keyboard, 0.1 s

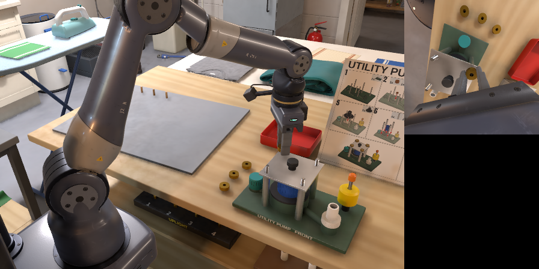R 179 512 756, 1 100 0, -8 0 100, 24. Base. Camera 651, -2 53 85, 100 4 0

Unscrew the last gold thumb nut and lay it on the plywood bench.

> r1 x24
